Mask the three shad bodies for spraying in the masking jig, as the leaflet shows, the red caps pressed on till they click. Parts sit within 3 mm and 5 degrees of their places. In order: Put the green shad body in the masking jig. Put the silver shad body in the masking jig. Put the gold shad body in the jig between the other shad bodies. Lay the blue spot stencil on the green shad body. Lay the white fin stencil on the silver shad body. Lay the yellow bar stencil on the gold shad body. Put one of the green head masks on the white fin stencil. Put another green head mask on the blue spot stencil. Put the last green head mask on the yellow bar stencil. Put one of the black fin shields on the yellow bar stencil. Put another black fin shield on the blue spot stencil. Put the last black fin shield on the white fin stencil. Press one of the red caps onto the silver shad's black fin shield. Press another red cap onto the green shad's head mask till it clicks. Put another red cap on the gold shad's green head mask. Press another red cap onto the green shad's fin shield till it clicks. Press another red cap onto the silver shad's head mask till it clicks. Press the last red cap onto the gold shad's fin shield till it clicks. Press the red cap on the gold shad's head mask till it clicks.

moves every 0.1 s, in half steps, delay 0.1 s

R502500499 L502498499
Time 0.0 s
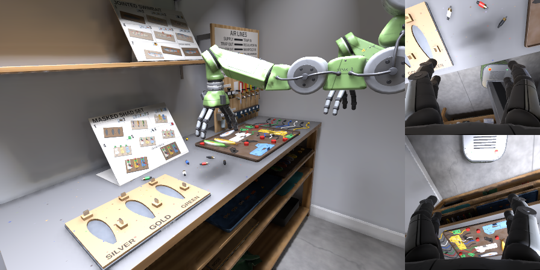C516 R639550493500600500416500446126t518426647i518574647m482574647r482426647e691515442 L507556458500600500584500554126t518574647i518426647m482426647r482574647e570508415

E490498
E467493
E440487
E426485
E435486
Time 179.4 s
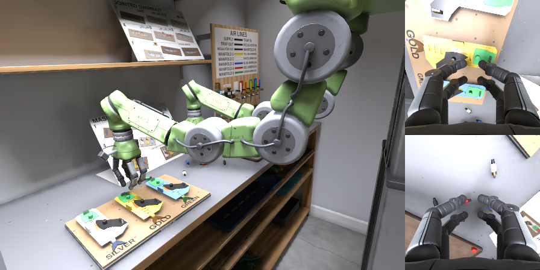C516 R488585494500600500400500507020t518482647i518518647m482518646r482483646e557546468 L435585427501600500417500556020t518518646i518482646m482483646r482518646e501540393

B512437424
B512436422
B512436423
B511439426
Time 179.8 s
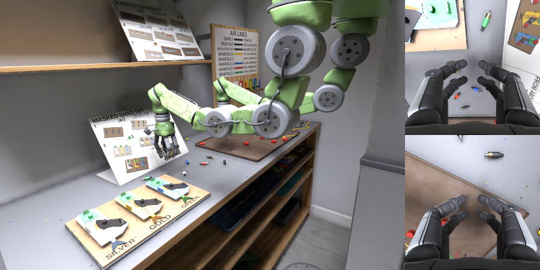C516 R523585538500600500404500528020t518482647i518518647m482518646r482483646e585545496 L457585484500600500431501573020t518518646i518482646m482483646r482518646e515540435

B511445433
B510452441
B508462453
B506473466
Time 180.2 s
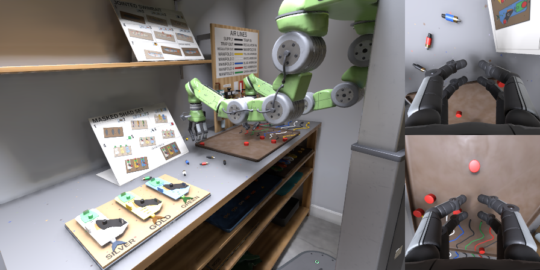C516 R564585570500600499411500546020t518482647i518518647m482518646r482483646e616545517 L488585531500600499447501585020t518518646i518482646m482483646r482518646e535540471

B504485481
hold
hold
hold
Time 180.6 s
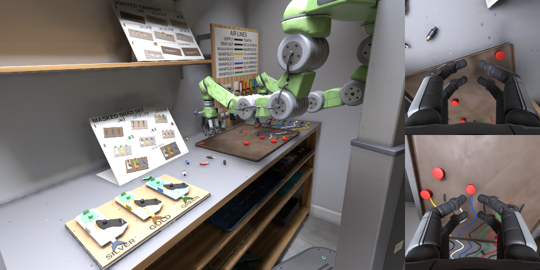C516 R579585579500600499415500552020t518482647i518518647m482518646r482483646e627545523 L501585544500600499453501588020t518518646i518482646m482483646r482518646e543540482

hold
hold
hold
hold
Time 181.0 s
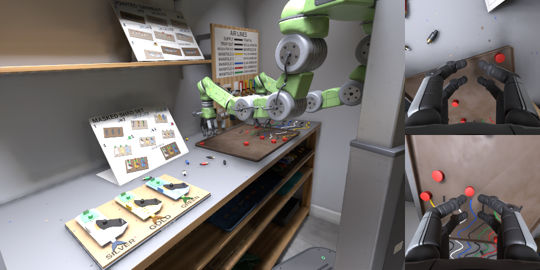C516 R578585578500600500415500552020t518482647i518518647m482518646r482483646e626545523 L499585543500600500452500588020t518518646i518482646m482483646r482518646e543540482

hold
hold
R508520497t500495499i500505500m500505500r500495500 L491506522t500506500i500494500m500493500r500506500
R514542498t500490499i500511500m500511500r500489500 L481516547t500512500i500489500m500488500r500512500
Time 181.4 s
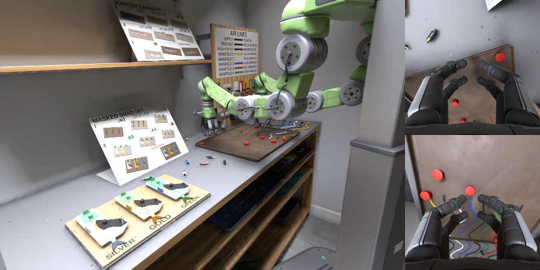C516 R578585578500600500415500552020t518482647i518518647m482518646r482483646e626545523 L500585544500600500452500588020t518518646i518482646m482483646r482518646e543540482

R513554500t500485500i500516500m500516500r500484500 L472524569t500516500i500484500m500483500r500516500
R506550501t500484500i500517500m500517500r500483500 L470532574t500515500i500484500m500484500r500516500
R504532500 L477540560
Rt500494500r500493500 L486542538
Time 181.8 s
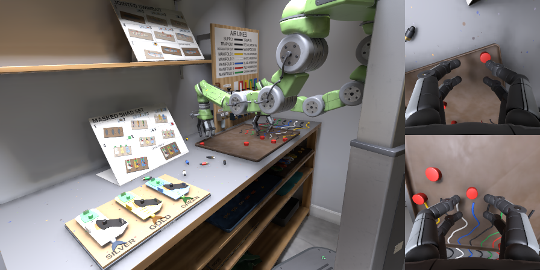C516 R580595578500600500415500552048t518468647i518532647m482532646r482469647e628551521 L494590556501600499452502588050t518533646i518468646m482468646r482532646e537535493

L495526515
hold
hold
L503498499502498501500
